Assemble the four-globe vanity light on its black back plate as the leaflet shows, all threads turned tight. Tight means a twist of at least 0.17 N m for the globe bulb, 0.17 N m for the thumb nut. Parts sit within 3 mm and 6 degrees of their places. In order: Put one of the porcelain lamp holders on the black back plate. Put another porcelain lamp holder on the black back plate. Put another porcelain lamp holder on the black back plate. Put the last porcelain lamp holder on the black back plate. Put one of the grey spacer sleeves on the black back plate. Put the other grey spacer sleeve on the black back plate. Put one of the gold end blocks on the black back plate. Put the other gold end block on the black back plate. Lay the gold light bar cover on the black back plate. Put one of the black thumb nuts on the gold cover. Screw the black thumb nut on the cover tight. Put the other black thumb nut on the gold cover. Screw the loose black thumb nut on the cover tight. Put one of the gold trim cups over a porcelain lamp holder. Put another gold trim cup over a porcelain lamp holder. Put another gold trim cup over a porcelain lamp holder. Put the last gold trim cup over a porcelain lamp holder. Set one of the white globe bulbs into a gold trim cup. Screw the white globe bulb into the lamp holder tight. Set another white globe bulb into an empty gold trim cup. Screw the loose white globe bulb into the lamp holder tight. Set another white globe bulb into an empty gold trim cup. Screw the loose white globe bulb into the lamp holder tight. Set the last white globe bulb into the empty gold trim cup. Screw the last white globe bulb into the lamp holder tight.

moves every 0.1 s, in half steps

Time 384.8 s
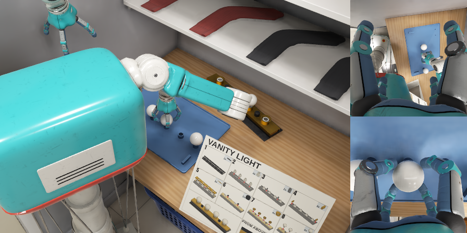C547 R495775500499600500513500401052t500467623i533500623m500532623r467500623e553708456 L422663484499593536503464593126t500573623i573500623m500427623r427500623e366594423

Rt500505500i495500500m500495500r504500500
Rt500505500i495500500r504500500
Rt500499500i499500500m500501500r504500500
Rt500503499i495500499m500495499r504500499
R500498500t500508497i488500496m500488496r510500497
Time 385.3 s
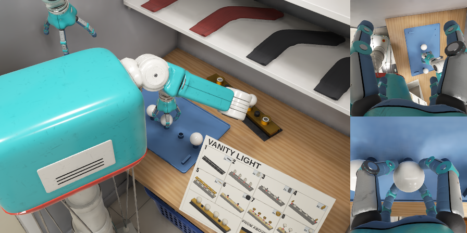C547 R494775500499600500513500401048t500469623i531500624m500531623r469500623e553708456 L422663484499593536503464593126t500573623i573500623m500427623r427500623e366594423

Rt500513495i482500493m500482493r516500494
R500496500m500482494
R500484500t500512496m500483494
R501470502502502499500
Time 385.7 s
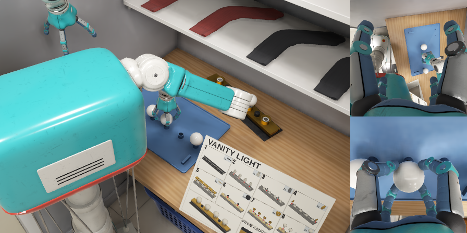C547 R495773500499600500513500401045t500471623i529500623m500529623r470500622e553707457 L422663484499593536503464593126t500573623i573500623m500427623r427500623e366594423

R505456509503508498500
R511448517504516495500
R519456526506524494500e503494505
R526470534510530492500e498502501
